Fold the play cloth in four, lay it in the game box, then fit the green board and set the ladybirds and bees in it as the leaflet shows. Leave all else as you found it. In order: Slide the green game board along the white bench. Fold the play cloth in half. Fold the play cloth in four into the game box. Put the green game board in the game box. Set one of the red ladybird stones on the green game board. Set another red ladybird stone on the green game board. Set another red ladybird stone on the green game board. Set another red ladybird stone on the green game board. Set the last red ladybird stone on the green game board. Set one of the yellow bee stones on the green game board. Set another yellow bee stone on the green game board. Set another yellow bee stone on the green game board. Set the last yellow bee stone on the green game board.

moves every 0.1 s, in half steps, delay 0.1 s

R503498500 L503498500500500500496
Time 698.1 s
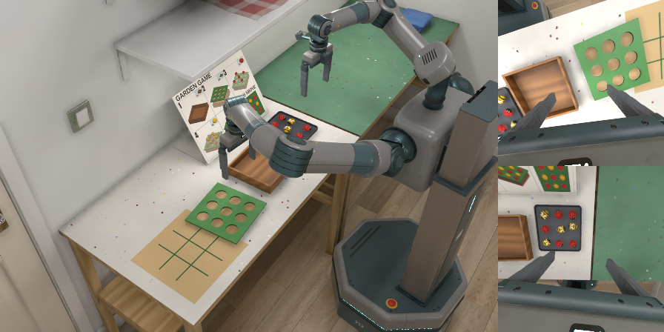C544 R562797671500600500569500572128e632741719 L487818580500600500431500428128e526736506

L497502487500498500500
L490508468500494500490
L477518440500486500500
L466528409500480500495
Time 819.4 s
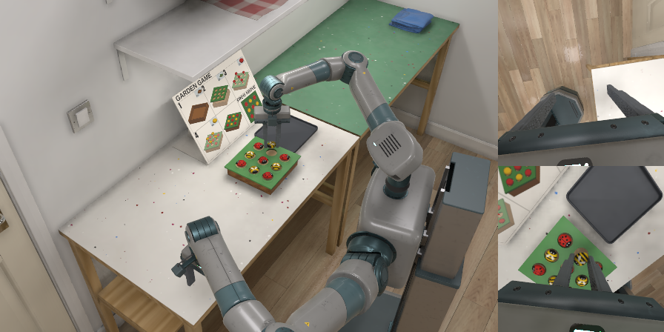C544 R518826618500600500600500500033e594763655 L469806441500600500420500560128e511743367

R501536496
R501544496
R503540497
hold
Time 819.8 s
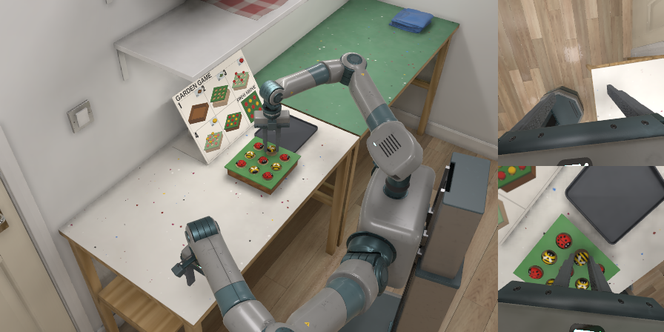C544 R517832617500600500600500500033e593766656 L469806441500600500420500560128e511743367

R503512500500500500510
R503502500500500500508
R503496500
R501480498
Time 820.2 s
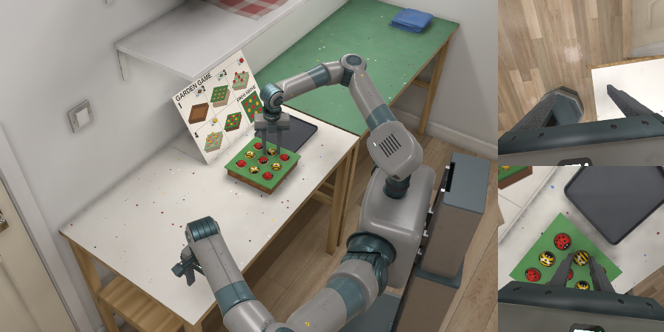C544 R518834617500600500600500500041e593767656 L469806441500600500420500560128e511743367

R504458495500500500531
R518436476e502468494
R536424454500500500540e511456493
R553420430500500500540
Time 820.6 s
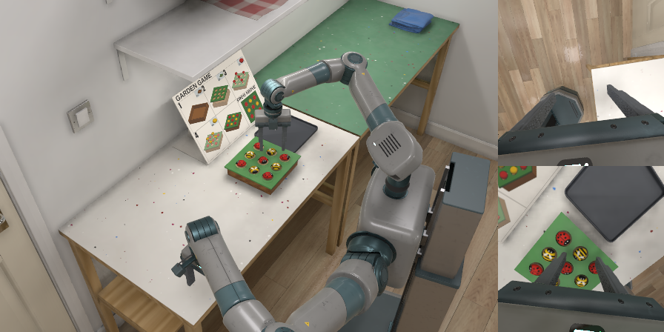C544 R520825614500600500600500500092e594763655 L469806441500600500420500560128e511743367

R565422416500500500536
R566428412
R565434416
R552448431
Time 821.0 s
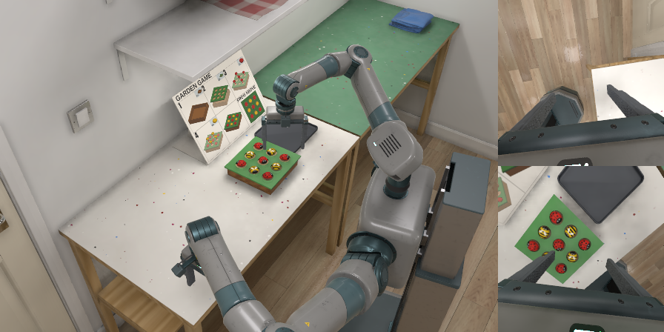C544 R531812600499600501600501500128e596755653 L469806441500600500420500560128e511743367

R539462450
R523478472
hold
R505496497
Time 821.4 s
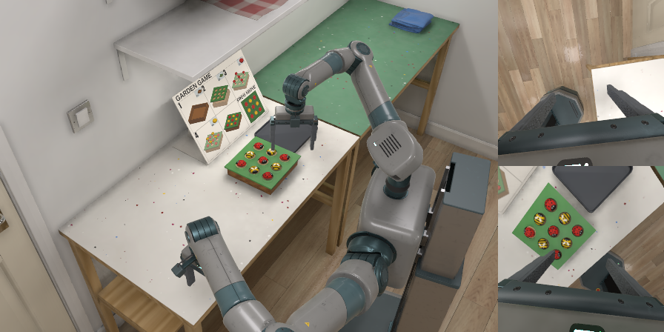C544 R535807593500600501600500500128e595751652 L469806441500600500420500560128e511743367

hold
hold
hold
hold
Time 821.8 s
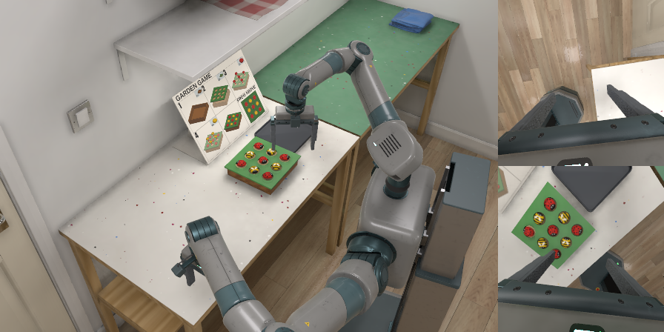C544 R536807593500600500600500500128e595751652 L469806441500600500420500560128e511743367

hold
hold
hold
hold
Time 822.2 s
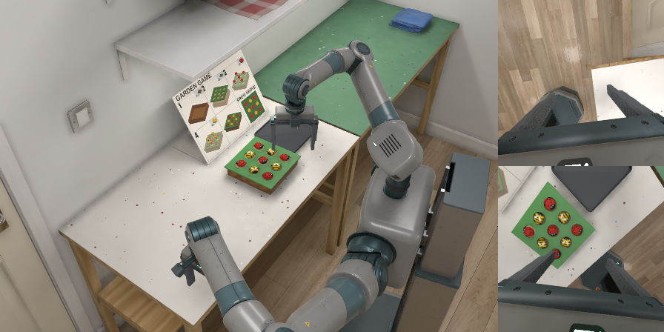C544 R536807593500600500600500500128e595751652 L469806441500600500420500560128e511743367

done
